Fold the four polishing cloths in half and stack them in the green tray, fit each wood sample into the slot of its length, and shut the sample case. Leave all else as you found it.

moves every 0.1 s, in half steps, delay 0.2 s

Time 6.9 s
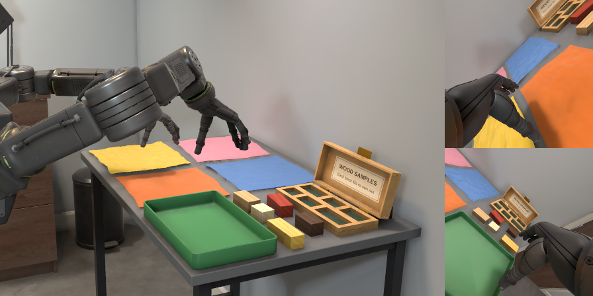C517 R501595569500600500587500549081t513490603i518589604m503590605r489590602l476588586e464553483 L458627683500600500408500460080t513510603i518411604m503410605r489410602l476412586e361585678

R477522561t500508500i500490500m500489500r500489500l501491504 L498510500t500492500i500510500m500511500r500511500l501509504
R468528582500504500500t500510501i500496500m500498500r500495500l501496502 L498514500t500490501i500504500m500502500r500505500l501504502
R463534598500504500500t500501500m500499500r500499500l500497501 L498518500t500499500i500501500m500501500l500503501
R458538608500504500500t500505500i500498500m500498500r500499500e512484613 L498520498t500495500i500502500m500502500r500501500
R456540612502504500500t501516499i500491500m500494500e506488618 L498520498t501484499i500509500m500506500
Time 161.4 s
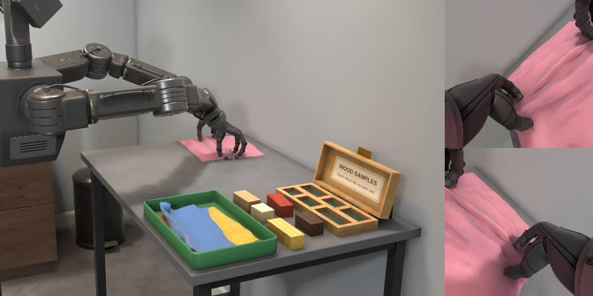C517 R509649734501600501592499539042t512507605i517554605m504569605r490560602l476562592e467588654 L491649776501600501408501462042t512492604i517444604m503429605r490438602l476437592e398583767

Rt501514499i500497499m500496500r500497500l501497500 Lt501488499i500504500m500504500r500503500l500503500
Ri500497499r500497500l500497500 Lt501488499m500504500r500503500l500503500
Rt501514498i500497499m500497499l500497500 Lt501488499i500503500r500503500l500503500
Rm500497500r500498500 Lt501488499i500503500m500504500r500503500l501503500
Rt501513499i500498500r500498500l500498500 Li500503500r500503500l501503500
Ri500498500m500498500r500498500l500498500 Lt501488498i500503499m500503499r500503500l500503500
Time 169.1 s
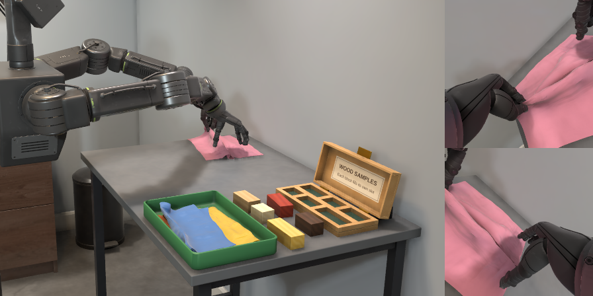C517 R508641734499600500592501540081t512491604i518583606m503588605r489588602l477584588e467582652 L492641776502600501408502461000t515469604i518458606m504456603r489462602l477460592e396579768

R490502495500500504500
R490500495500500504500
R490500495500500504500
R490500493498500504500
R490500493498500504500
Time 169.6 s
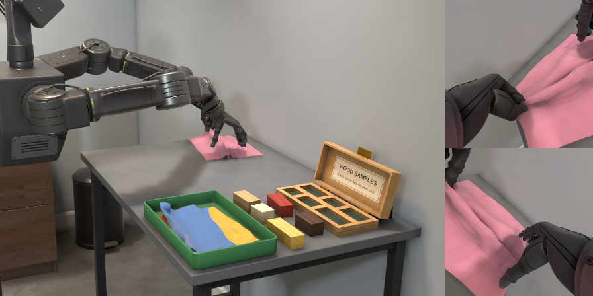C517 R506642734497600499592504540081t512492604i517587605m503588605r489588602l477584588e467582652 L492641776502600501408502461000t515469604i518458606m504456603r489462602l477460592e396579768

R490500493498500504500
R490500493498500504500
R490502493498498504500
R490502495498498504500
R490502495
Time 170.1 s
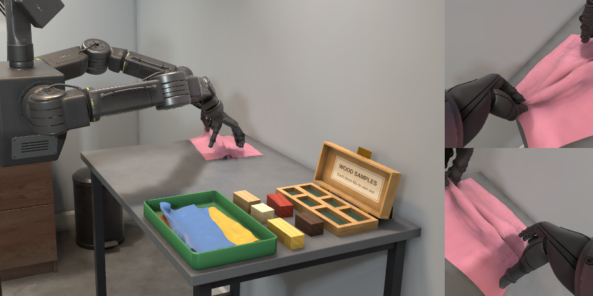C517 R504642733494600497592506540081t512492604i517587605m503588605r489588602l477584588e467582651 L492641776502600501408502461000t515469604i518458606m504456603r489462602l477460592e396579768

R490500495500500504500
R490500495500500504500
R492500496
R494500496
R496500496498500502500
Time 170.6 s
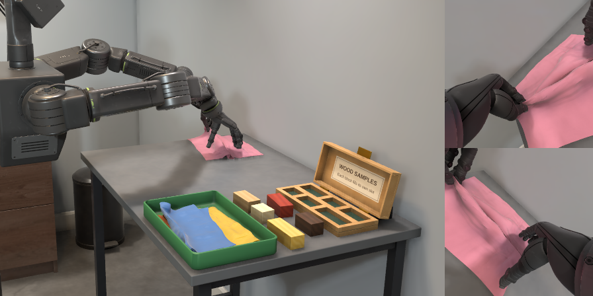C517 R503642732492600496591509540081t512492604i517587605m503588605r489588602l477584588e468582651 L492641776502600501408502461000t515468604i518458606m504456603r489462602l477460592e396579768

hold
hold
hold
hold
R498500498
R498506498
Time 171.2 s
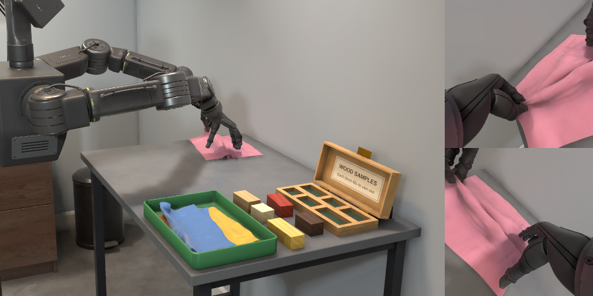C517 R502643732490599495591511540081t512492604i517587605m503588605r489588602l477584588e468582651 L492641776502600501408502461000t515468604i518458606m504456603r489462602l477460592e396579768

R498510498
R498514498502500500500
R498514498
R498514496
R498516496
R498516496
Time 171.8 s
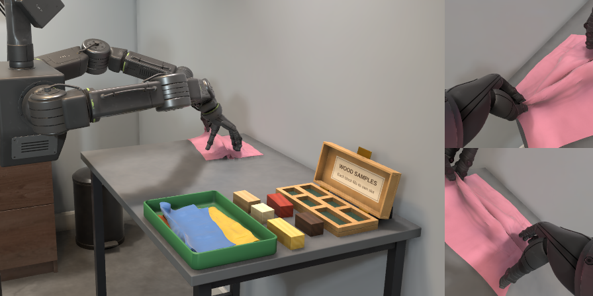C517 R502644732490599496591511540081t512492604i517587605m503588605r489588602l477584588e468583651 L492641776502600501408502461000t515468604i518458606m504456603r489462602l477460592e396579768

R498516498
R498514498
R498514498
R498512498
R498498498
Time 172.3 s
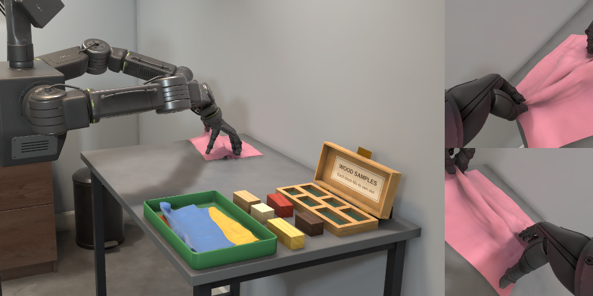C517 R502648732490599496591511540081t512492604i517587605m503588605r489588602l477584588e468585651 L492641776502600501408502461000t515468604i518457606m504456603r489462602l477460592e396579768

Rm500500501
hold
hold
hold
Rm501500501
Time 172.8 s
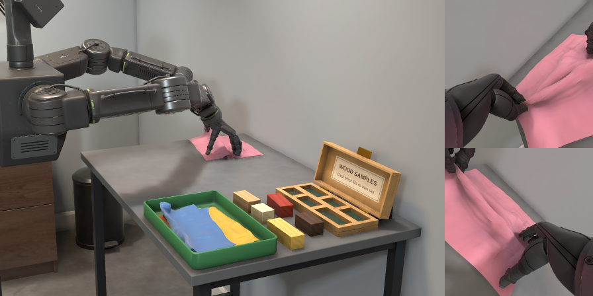C517 R502648732491599496591510540081t512492604i517588605m503587605r489588602l477584588e468585651 L492641776502600501408502461000t515468604i518457606m504456603r489462602l477460592e396579768

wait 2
R500500500
R504500500
R508500502m500501499
R510500505
R514500505
R514500507
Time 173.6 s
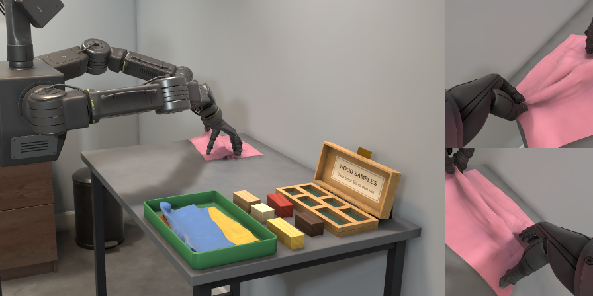C517 R503648732491599496591510540081t512492604i517588605m503586606r489588602l477584588e467585652 L492641776502600501408502461000t515468604i518457606m504456603r489462602l477460592e396579768

R516500505
R516500505m501502500
R516500505500498500500
R518500505
R518500507m500503500
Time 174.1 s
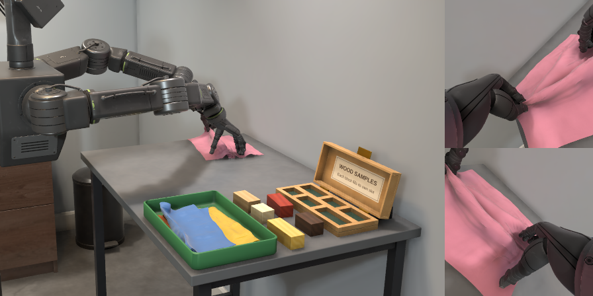C517 R505648734490599496591511540081t512492604i517588605m503586605r489588602l477584588e466587654 L492641776502600501408502461000t515468604i518457606m504456603r489462602l477460592e396579768

R518500507m500504500
R516500507m499504500
R514500505
R514502503
R512502503m500504499
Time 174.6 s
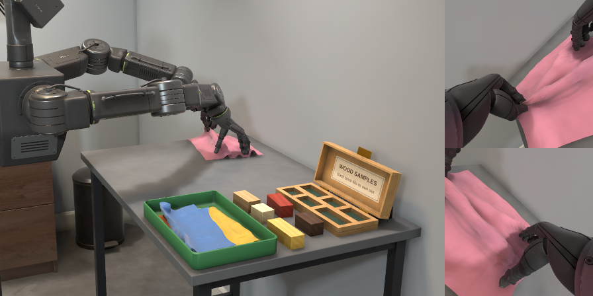C517 R509648736490599496591511541081t512492604i517588605m504586605r489588602l477584588e464589657 L492641776502600501408502461000t515468604i518457606m504456603r489462602l477460592e396579768

Re489520513
R506502500m500505499
R502500498
Rm499505500
hold
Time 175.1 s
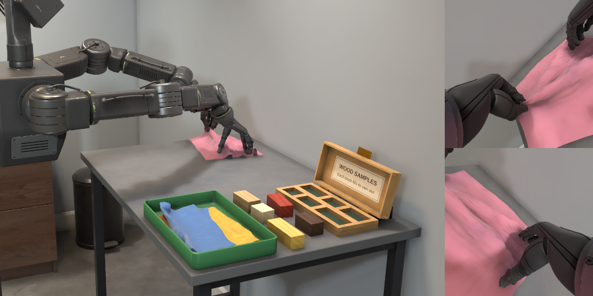C517 R511648737490599496591511541081t512492604i517588605m504587605r489588602l477584588e462591660 L492641776502600501408502461000t515468604i518457606m504456603r489462602l477460592e396579768

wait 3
R500496496500500500500
R500492496500498498500
R500484496502498496500m500503500
R498476496502498492500m500499500
R496474494m501497500
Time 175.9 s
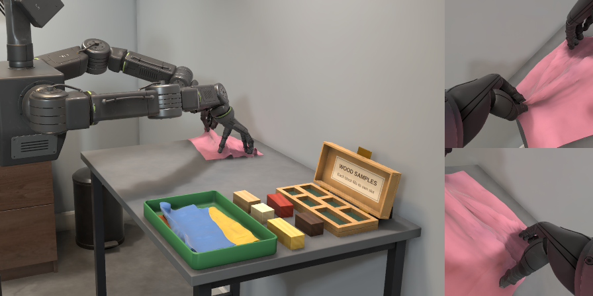C517 R512648737491599496591510541081t512492604i517588605m503591605r489588602l477585588e462591660 L492641776502600501408502461000t515468604i518457606m504456603r489462602l477460592e396579768

R496478496502500494500m500497500
R498486496502500496500m500498500
hold
Rm500499500
hold
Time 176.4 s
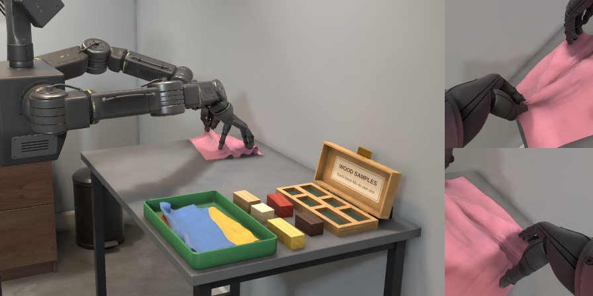C517 R512644737495600497591506542081t512492604i517588605m503588605r489588602l477585587e464589658 L492641776502600501408502461000t515468604i518457606m504456603r489462602l477460592e396579768

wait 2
Rt500505501i500496501m500497500r500496500l500497502
Rt500510500i500490500m500491500r500490500l500493503
R498500498500500498500t500513500i500487500m500488500r500487500l500490504
R498500498502500496500t500510500i500489500m500488500r500489500l500492503
R500500500t500509500i500496500m500496500l500496502
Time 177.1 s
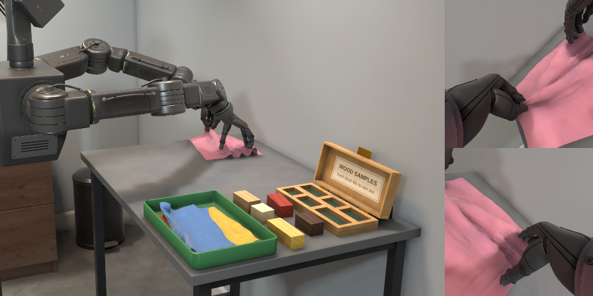C517 R512644736495600498591505542075t513496605i517583606m503584605r489584602l477582589e464588657 L492641776502600501408502461000t515468604i518457606m504456603r489462602l477460592e396579768

R500500500502500494500t500502500i500498500m500499500
R502500500502500494500t500505500i500497500m500498500
R500502500504500494500t501515499i500491500m500494500
R500500498504500494500t500502500i500498500m500499500
R500500498t500496500i500502500m500499500
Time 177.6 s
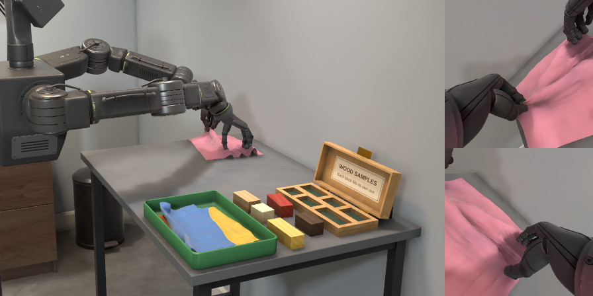C517 R512644737498600499591503542054t513507605i517572605m503575605r489573602l476575592e464588657 L492641776502600501408502461000t515468604i518457606m504456603r489462602l477460592e396579768

R500500498502500496500m500501500
Rt500494500
hold
hold
hold
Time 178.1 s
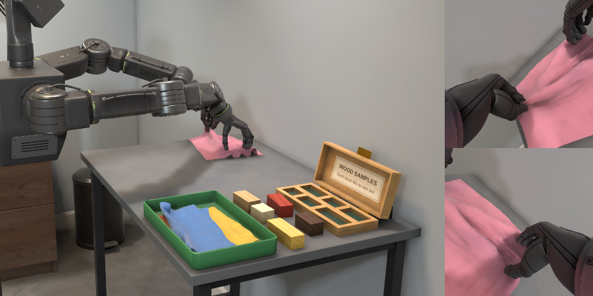C517 R513644737501600500591499542051t513508605i517572605m503572605r489573602l477575592e465589656 L492641776502600501408502461000t515468604i518457606m504456603r489462602l477460592e396579768

hold
R498502498
R498506498
R498510498
R500512496
R500514496
R500514496500500498500
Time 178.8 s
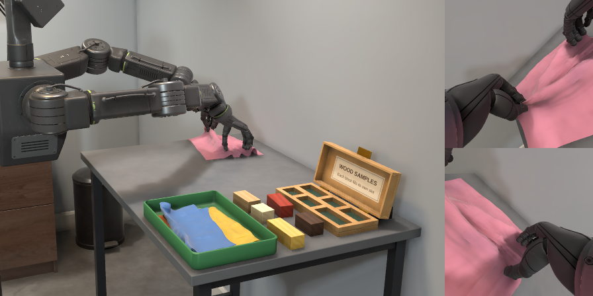C517 R513646737501600500591499542053t513507605i517572605m503572605r489573602l477575592e465589656 L492641776502600501408502461000t515468604i518457606m504456603r489462602l477460592e396579768

R498514496
R498514498
R498514498
R498514498
hold
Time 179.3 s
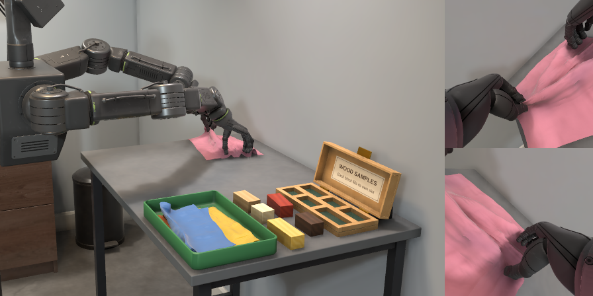C517 R513648737501600500591499542053t513507605i517572605m503572605r489573602l477575592e465591657 L492641776502600501408502461000t515468604i518457606m504456603r489462602l477460592e396579768

R498498498t500501500
hold
hold
Rt501501500
R498498496
